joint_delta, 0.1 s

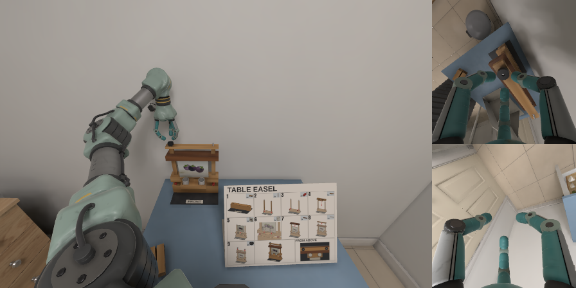R joints 123 69 -102 119 120 -116 12, 474 -407 397, 43 -23 -87, 31 95 -10, 51, tips 0 -33 146, 29 16 147, -29 17 146. L joints 93 81 -65 64 140 -152 -91, 358 691 352, 1 1 -100, 70 71 1, 33, tips 0 24 146, 21 -13 146, -21 -12 146. Torso joints 376. Base. Head 48 31. Camera 85 68 695, 57 64 -51, 74 -67 0

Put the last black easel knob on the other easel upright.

R500500500500500500500499t500500500i500500499m500501500 L501514500532505510516504t500504500i503499500m497498500 B500500500 E499500
